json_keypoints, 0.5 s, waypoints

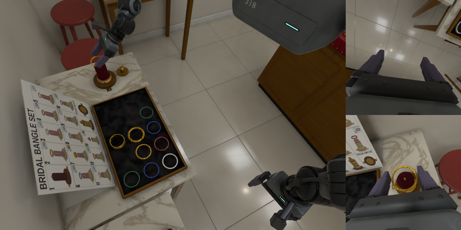R 420 -533 154, 71 -24 -67, -33 -95 0, 69. L 376 326 228, 3 -4 -100, -12 -99 3, 94. Base. Camera 643 169 829, -37 -33 -87, -73 68 5
{"right": {"points": [335.2, -504.2, 234.0, 434.4, -491.1, 154.2, 405.5, -575.1, 153.9]}, "left": {"points": [372.9, 329.9, 348.0, 369.4, 269.1, 229.9, 383.2, 382.2, 226.3]}, "base": [0.0, 0.0, 0.000]}

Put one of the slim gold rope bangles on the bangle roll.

{"right": {"points": [335.0, -504.3, 173.8, 433.4, -493.5, 94.1, 406.5, -572.7, 94.1]}, "left": {"points": [372.4, 329.9, 348.1, 369.0, 269.0, 230.0, 382.8, 382.2, 226.4]}, "base": [0.1, -0.1, 0.000]}
